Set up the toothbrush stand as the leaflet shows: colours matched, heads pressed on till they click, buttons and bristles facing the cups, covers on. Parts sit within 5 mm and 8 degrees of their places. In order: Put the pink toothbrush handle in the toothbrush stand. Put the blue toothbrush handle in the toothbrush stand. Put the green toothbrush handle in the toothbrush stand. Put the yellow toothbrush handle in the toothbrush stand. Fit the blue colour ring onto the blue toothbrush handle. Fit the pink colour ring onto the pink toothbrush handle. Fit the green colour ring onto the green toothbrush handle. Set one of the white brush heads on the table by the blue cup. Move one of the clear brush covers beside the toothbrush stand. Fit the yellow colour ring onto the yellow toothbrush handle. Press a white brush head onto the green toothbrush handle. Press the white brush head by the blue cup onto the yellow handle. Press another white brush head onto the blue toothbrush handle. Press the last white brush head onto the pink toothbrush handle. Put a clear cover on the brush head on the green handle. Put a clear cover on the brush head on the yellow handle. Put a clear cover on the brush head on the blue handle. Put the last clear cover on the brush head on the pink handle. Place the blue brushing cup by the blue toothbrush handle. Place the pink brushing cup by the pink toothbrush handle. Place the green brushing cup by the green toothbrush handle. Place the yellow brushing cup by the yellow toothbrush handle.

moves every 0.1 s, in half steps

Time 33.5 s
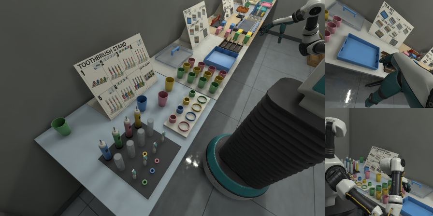C549 R678595491500600500436500577096t515488623i521606624m504606625r487607622l472604602e748601485

R498496496
R498490496
R498474496e508478497
R500454496502500500500e511458493
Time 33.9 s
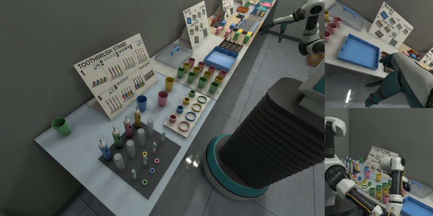C549 R678593491500600500436500577096t515488623i521606624m504606625r487607622l472604602e747600485

R500440496e511444489
R500442496e509446489
R498448498e509452489
R496462500e513460489
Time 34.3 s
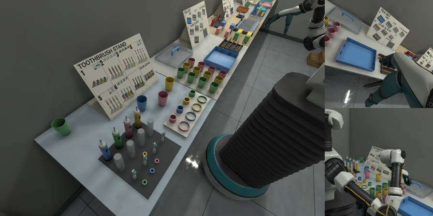C549 R678583491499600501436499577096t515488623i521606624m504606625r487607622l472604602e747591484

R496482500498500500500
hold
hold
hold
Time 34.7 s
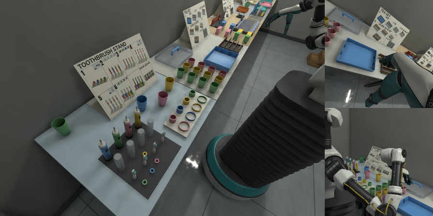C549 R678581492500600500436500577096t515488623i521606624m504606625r487607622l472604602e748588483

hold
hold
B500502502
B501506509
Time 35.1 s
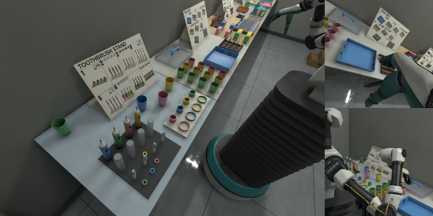C549 R677581491499600500436500577096t515488623i521606624m504606625r487607622l472604602e747588483

B503513519
B504521529
R490496495 B505529539
B506536548
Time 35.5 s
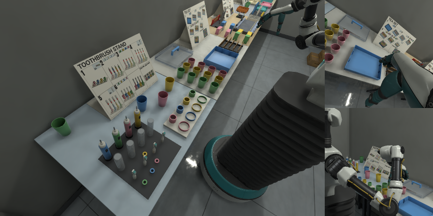C549 R659581485499600500429500571096t515488623i521606624m504606625r487607622l472604602e731589483

B507542557
B507548565
B507552571
B507557577
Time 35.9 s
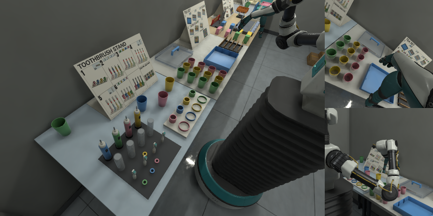C549 R628581469499600500419500558096t515488623i521606624m504606625r487607622l472604602e696589478

B507559581
B508562584
B508562585
B508563585
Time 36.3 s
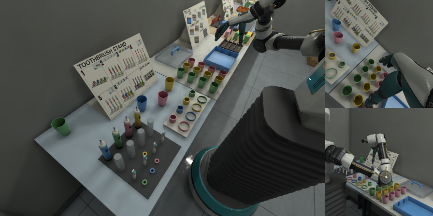C549 R583581432500600500406500535096t515488623i521606624m504606625r487607622l472604602e652588462

B508562584
B508561583
B507558579
B507555575
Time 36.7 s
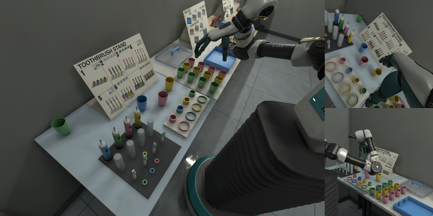C549 R553581392500600500401500512096t515488623i521606624m504606625r487607622l472604602e614588437

B507551569
B506545562
B506539554
B505532544
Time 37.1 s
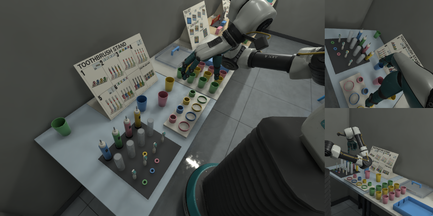C549 R538581358500600500400500495096t515488623i521606624m504606625r487607622l472604602e589588412

B504525534
B503518525
B502511515
hold
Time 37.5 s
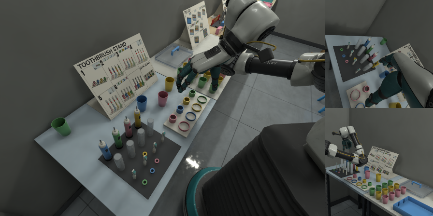C549 R534581345500600500401500489096t515488623i521606624m504606625r487607622l472604602e580588400

hold
hold
hold
hold
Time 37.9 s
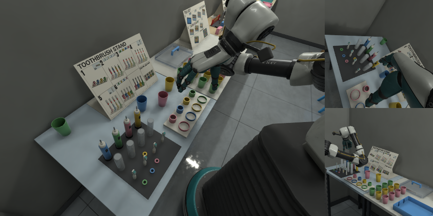C549 R534581346500600499401500489096t515488623i521606624m504606625r487607622l472604602e580588399

hold
E490499
E468497
E437495
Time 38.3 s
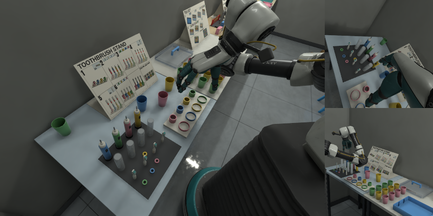C549 R534581346500600499401500489096t515488623i521606624m504606625r487607622l472604602e579588399

E405493
E376490
E354489
E340487
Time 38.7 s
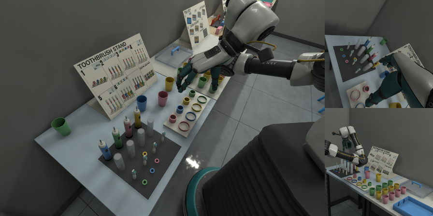C549 R534581346500600499401500489096t515488623i521606624m504606625r487607622l472604602e579588399

E334487
E337487
E350488
E371490
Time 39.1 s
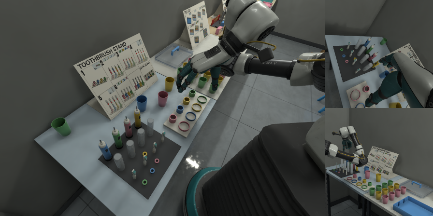C549 R534581346500600499401500489096t515488623i521606624m504606625r487607622l472604602e579588399

E399492
E434495
hold
hold
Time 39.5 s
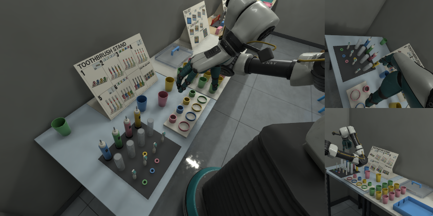C549 R534581346500600499401500489096t515488623i521606624m504606625r487607622l472604602e579588399

hold
hold
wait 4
Ri501500500r500489501l500498501
Ri502500500m501500500r500458494l502476507
